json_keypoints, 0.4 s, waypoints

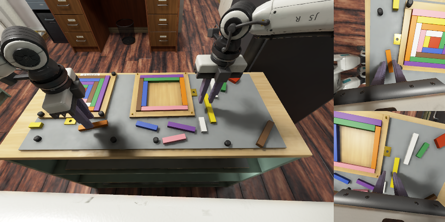R 478 -129 64, 0 4 -100, 10 -99 -4, 26. L 382 271 52, 0 0 -100, 96 27 0, 26. Base. Head 2 55. Camera 142 2 461, 58 2 -82, 3 -100 0
{"right": {"points": [478.0, -133.5, 184.1, 475.9, -105.9, 65.1, 480.4, -151.6, 63.3]}, "left": {"points": [382.2, 270.8, 172.0, 404.5, 276.9, 52.0, 360.3, 264.4, 52.0]}, "base": [0.0, 0.0, 0.000], "head": [0.029, 0.958]}

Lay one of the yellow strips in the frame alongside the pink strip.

{"right": {"points": [476.1, -150.9, 172.6, 474.1, -127.5, 52.7, 478.6, -173.2, 52.5]}, "left": {"points": [382.3, 270.6, 171.8, 404.7, 276.8, 51.9, 360.5, 264.4, 51.8]}}
